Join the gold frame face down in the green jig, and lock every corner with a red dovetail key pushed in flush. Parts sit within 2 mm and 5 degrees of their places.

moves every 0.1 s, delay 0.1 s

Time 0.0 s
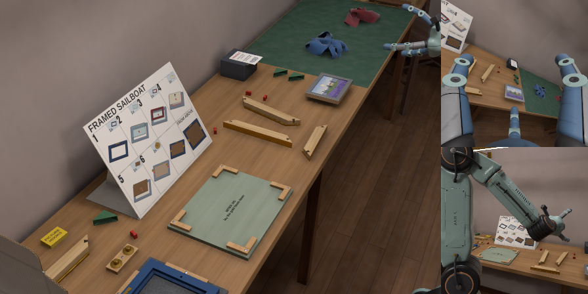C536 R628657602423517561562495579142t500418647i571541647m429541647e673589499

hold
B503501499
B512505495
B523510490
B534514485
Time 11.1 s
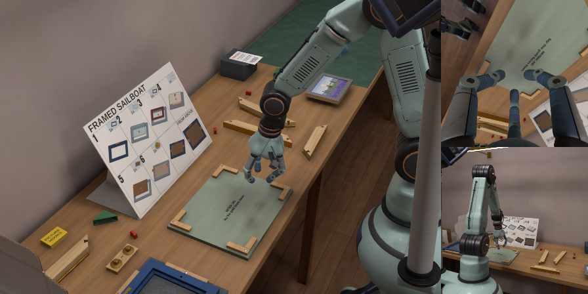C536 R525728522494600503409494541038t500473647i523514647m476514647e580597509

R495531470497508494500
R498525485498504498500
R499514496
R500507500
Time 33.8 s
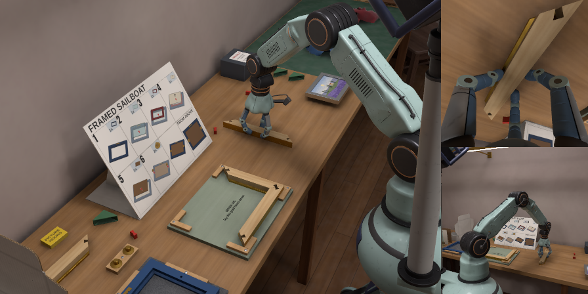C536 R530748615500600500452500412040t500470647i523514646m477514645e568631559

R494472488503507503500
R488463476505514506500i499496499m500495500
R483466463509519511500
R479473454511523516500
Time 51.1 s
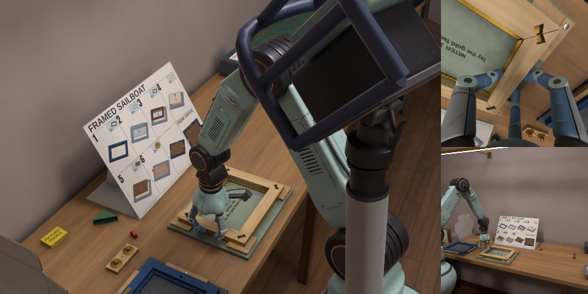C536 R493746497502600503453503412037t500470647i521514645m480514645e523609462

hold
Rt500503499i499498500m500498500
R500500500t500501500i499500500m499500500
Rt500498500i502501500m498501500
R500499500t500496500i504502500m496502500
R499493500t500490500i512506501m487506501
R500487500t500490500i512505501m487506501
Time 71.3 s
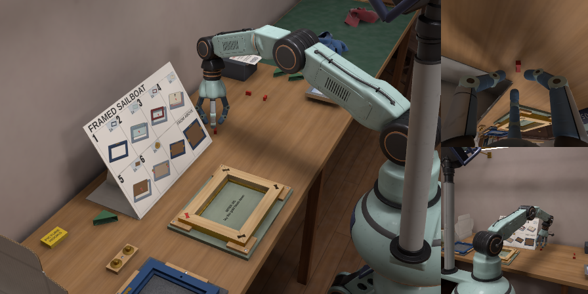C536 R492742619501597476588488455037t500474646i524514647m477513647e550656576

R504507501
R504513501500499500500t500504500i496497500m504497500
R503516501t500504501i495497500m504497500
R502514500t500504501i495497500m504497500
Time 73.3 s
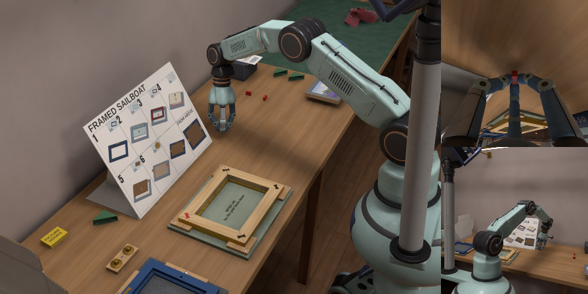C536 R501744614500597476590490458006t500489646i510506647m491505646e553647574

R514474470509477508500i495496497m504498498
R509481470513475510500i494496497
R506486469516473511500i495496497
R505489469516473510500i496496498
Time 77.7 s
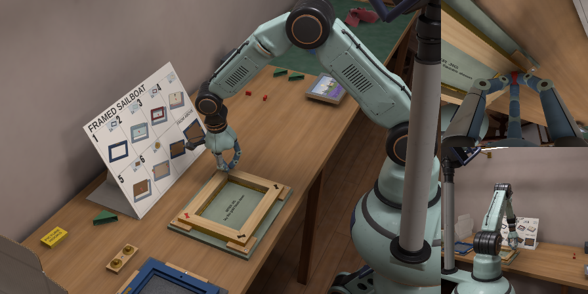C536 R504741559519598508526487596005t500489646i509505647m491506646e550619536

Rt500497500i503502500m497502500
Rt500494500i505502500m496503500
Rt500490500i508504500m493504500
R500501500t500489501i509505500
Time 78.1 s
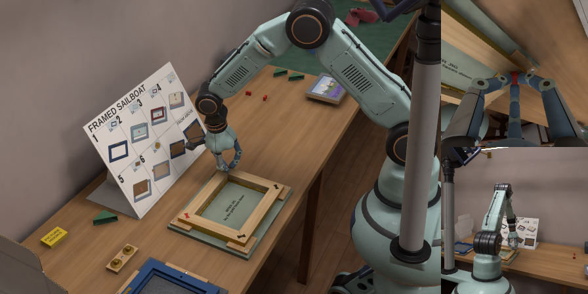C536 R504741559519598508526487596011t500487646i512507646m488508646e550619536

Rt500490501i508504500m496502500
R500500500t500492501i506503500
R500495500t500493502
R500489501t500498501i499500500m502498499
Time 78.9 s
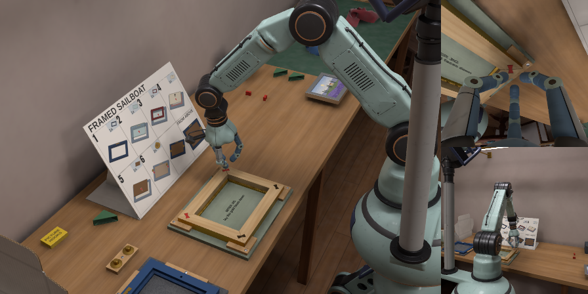C536 R504737561519598508526487596018t500480645i516509645m488507644e552617536

R499506506t500499501i501501501m497502502
R500509502t500503499i496498498m502499499
R500510500t500500501i501501501m496502502
R500508500
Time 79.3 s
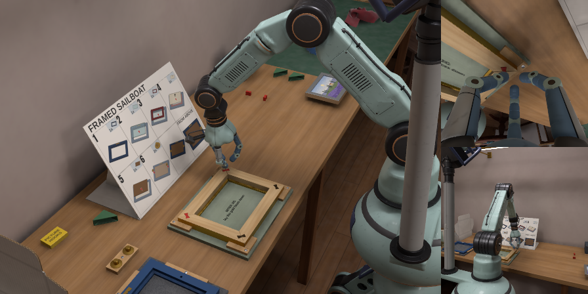C536 R504740564520598508526487596018t500481646i515509645m487508645e551619538

R500505500
hold
R500501500m499501500
Rt500498501
R500500500t500492501i505503500m495503500
R500493501t500489501i506503500m494504500
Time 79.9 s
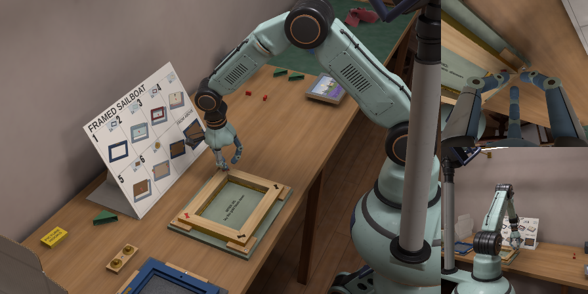C536 R503741563519598508526487596023t500481646i517510646m483510647e550620538

R500484504500501501500t500489500m495503500
R500476518500504509500t500496500
R501472535500507517500t500501500
R501477550501511522500t500503500
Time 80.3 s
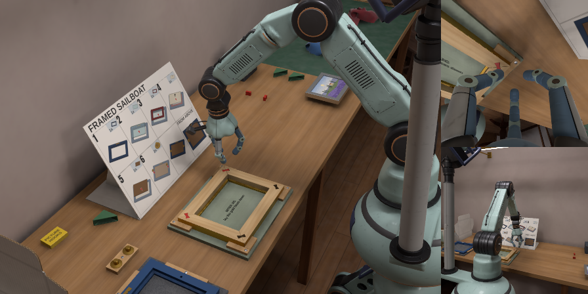C536 R503734569511599507530490595038t500471647i522513646m477513647e555615539

R501486558503513524500
R500496559506513521500
R500502553508512516500
R499507539506508510500
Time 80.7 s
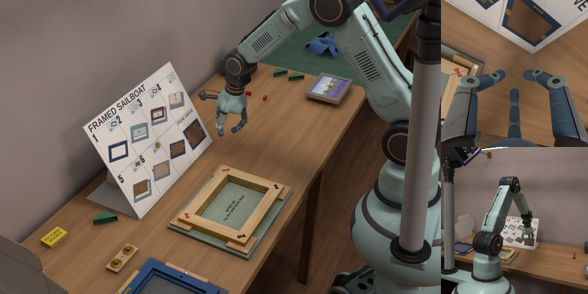C536 R502729596479596516551497586037t500473647i523513646m477513647e567610547

R499509522503504504500
R499506509
R500502502
hold
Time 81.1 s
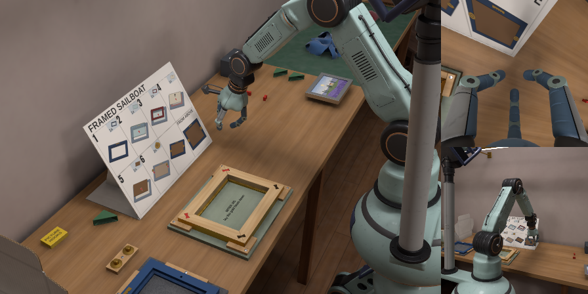C536 R502731602476595519554497584037t500473647i523513646m477513647e566612550

hold
hold
B500497500
B500492500
B500486500
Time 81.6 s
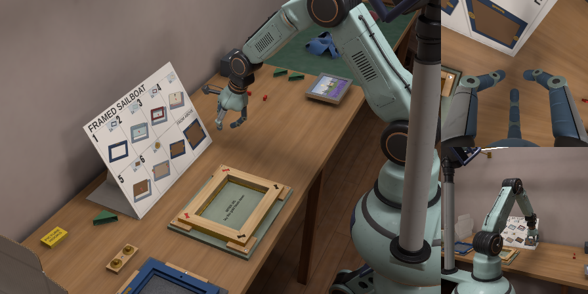C536 R502731602476595519554497584037t500473647i523513646m477513647e566612551

B500481500
B500476499
B500472499
B500469499
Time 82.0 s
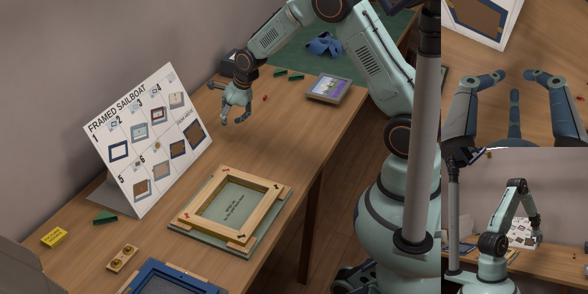C536 R507731610476595519554497584037t500473647i523513646m477513647e569612557

B500467500
B500465500
B500463499
B500464499
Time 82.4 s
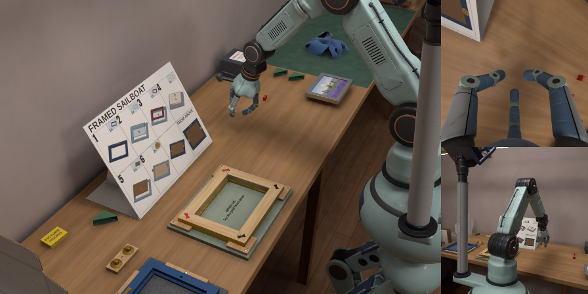C536 R514731623476595519554497584037t500473647i523513646m477513647e576612570

B500465499
B500467500
B500470500
B500474499
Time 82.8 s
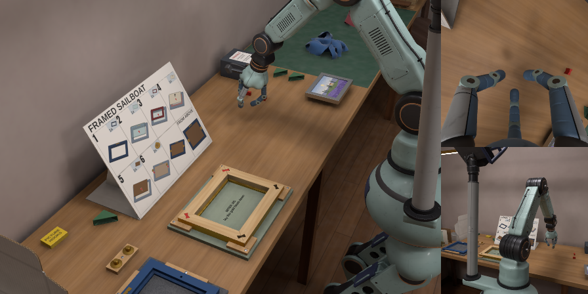C536 R521731637476595519555497584037t500473647i523513646m477513647e584612584

B500477499
B500482500
B500487500
B500493500
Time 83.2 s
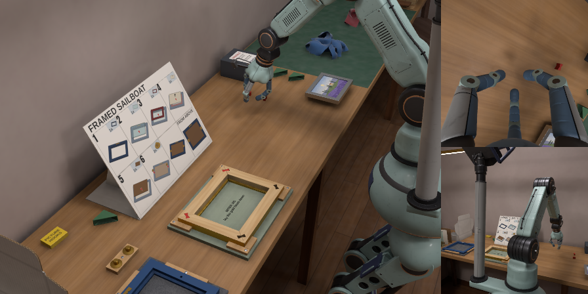C536 R526731646476595519555497584037t500473647i523513646m477513647e588612593

hold
hold
hold
hold
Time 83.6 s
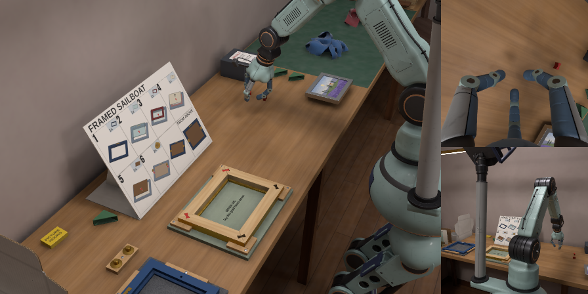C536 R526731646476595519555497584037t500473647i523513646m477513647e589612594

hold
R500496506
R500492513499501499500
R500493527496504497500
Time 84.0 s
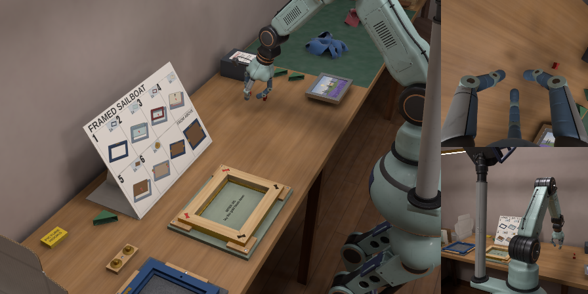C536 R526729649477595519555497583037t500473647i523513646m477513647e590612595

R500496541494508495500
R499501551494511494500
R499507554494512493500
R499511548493511493500
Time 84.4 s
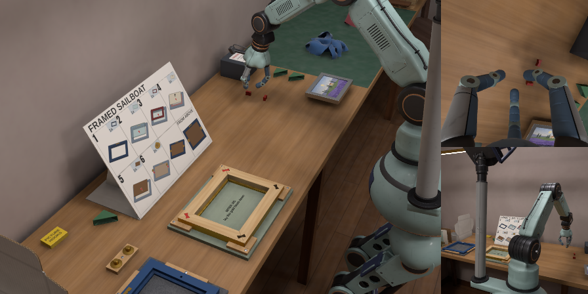C536 R526729666486598513565499576037t500473647i523513646m477513647e587619604

R499514539492510493500
R499517529493508493500
R499520522494506494500
R499519513497504497500
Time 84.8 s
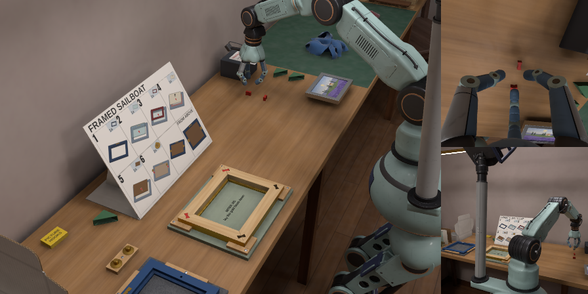C536 R526736681498600502575500566037t500473647i523513646m477513647e581640618

R500517507499502499500
R500508502500501500500
R500503501
hold
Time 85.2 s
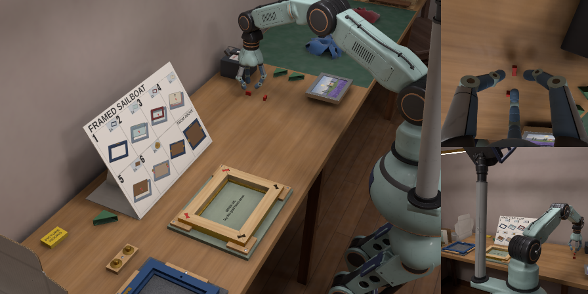C536 R526741684500600500577500564037t500473647i523513646m477513647e579650622

R500500500
hold
hold
R500504499500502500500t500505500i496498500m505497500
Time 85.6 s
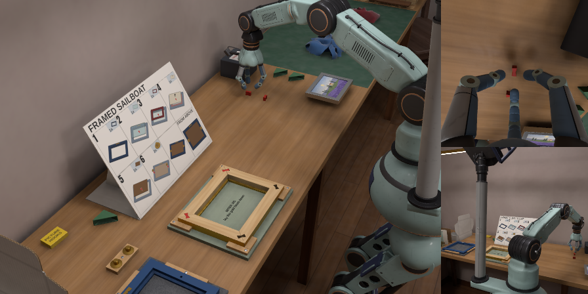C536 R526742684500600500577500564037t500473647i523513646m477513647e579649622

R501508499500503500500
R501513499500503500500t500505500i496498500
R501516499500503500500t500505500i496497500m505497500
R500514499t500505500i496497500m505497500
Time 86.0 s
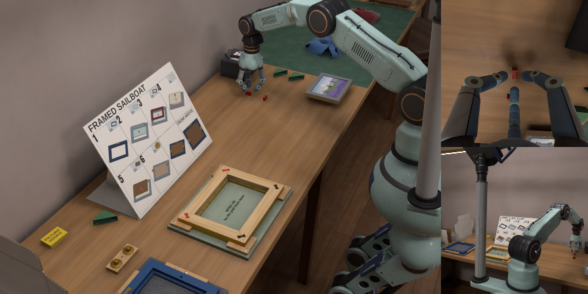C536 R527747683500600500580500560026t500479647i518511647m482510647e579651623

R500508499t500505500i496497500m505497500
R500504500t500505500i496498500m505497500
R500502500t500505500i496498500m505497500
Rt500505500i496498500m505497500
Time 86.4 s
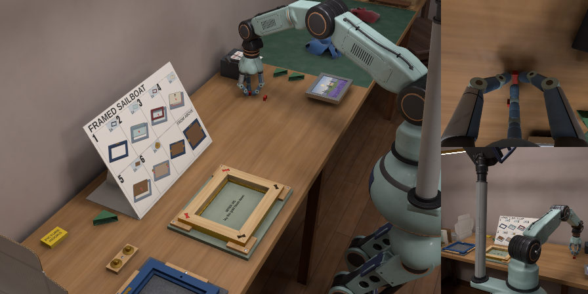C536 R526749683500600500580500560015t500485647i515508647m487507647e579652623

Rt500505500i495498500m505497500
Rt500505500i495497500m505497500
Rt500505500i495497500m506497500
Rt500503498i496498498m505497497
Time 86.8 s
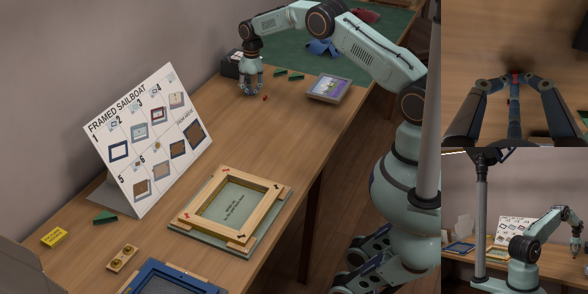C536 R526749683500600500580500560006t500490648i511506648m491505648e579652623

Rt500504497i494496496m507496495
R500500500i494496495
R500493500m506497496
R500485498i495497497
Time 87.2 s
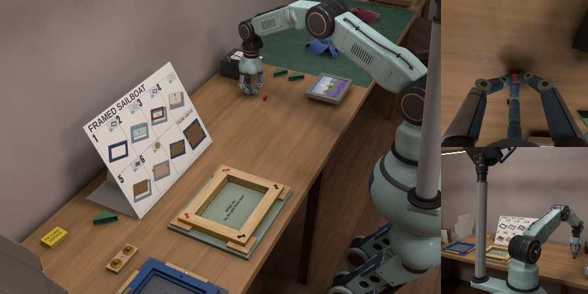C536 R526749683500600500580500560005t500490647i510506647m492504647e579652623

R501478490502496501500
R502475481504492503500
R503477475506490505500
R503483472508489507500
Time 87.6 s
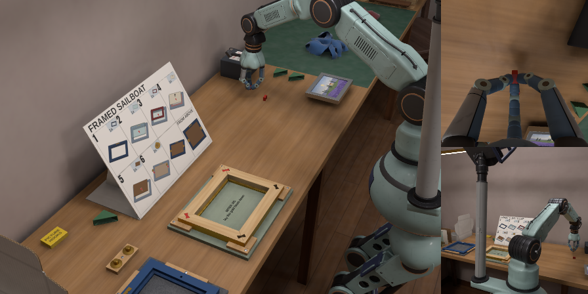C536 R527739678497600504575500566005t500490647i511506646m492504647e580641618

R504487470510488508500
R505488466511487509500
R505488458511484508500
R506489452512480507500
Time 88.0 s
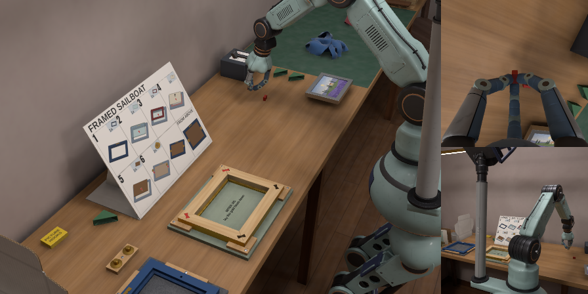C536 R528734664482597518561497579005t500490647i511506646m492504647e586622606

R506490447509477502500
R507491443506474497500
R506493439504471495500
R506494439504471494500
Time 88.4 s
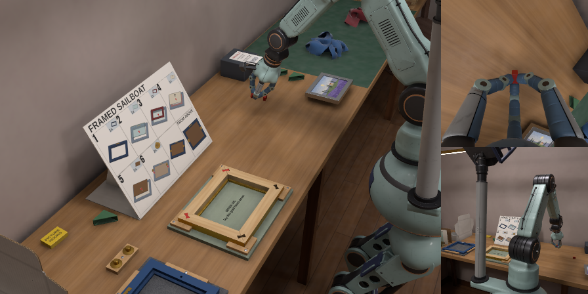C536 R531729641473594522529487595005t500490647i511506646m492504647e593608592

R506495439504470493500
R506496439503469493500
R506498439503469494500
R506499439503469494500
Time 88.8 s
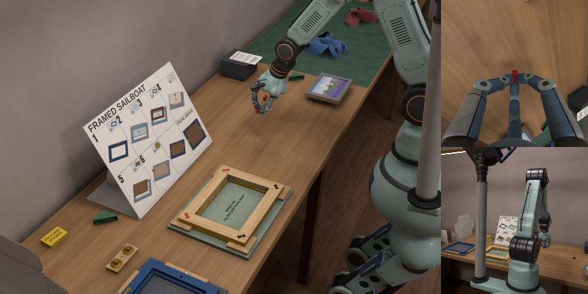C536 R533727614473595515483480596005t500490647i511506646m492504647e598601580

R506499437502468493500
R505500437502468493500
R505501439502470494500
R506503438502471495500
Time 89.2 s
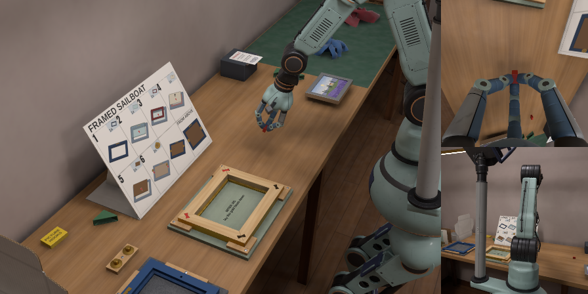C536 R536727588476597508440478577005t500490647i511506646m492504647e602597571

R506504437502472495500m505496497
R506506438503474495500
R505508439504476495500
R505511440505478495500
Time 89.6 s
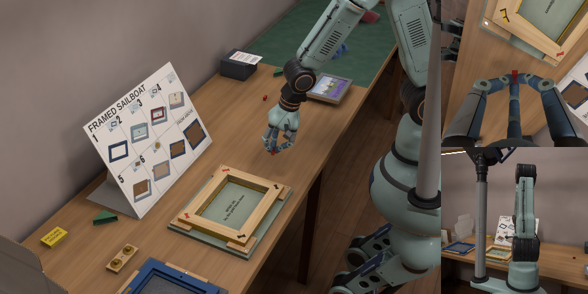C536 R539728561480598504413480545005t500490647i511506646m492504647e602596564

R504516449504482496500
R504521462503487497500
R502518480501493499500
R500512494
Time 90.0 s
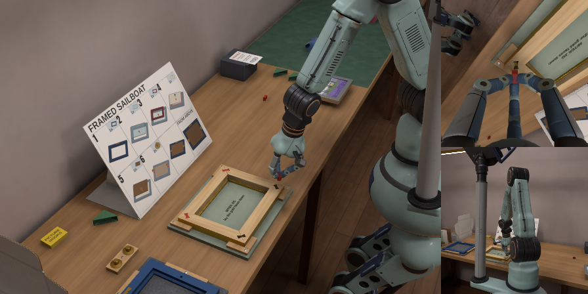C536 R541735542484598507404483522005t500490647i511506646m492504647e595600555

hold
hold
R500500500
hold
hold
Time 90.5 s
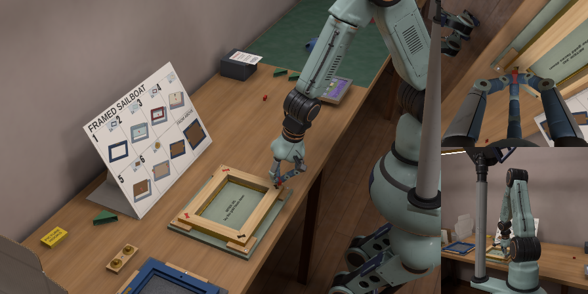C536 R541738541483598506404482521005t500490647i511506646m492504647e592601554

R498502500500501499500
R496503500
R495504500499501499500
R496504500499501498500
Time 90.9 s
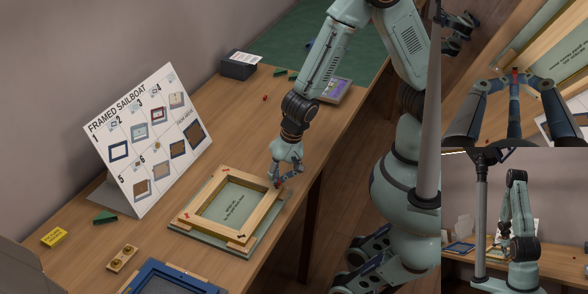C536 R540738541484599506404483522005t500490647i511506646m492504647e591602554

R498504500500501499500
R499504500
R501504500
R501503499
